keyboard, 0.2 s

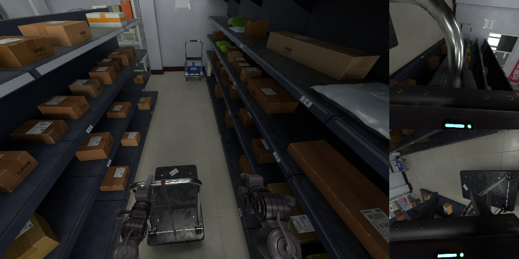R 189 544 315, 0 71 70, 0 70 -71, 60. L -192 619 379, 1 19 98, -1 -98 19, 23. Base. Head 0 40. Camera 1416, 0 65 76, 100 0 0

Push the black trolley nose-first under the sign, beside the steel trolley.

R> r1 s1 L> r1 s1 x23 B 10 1 0.0
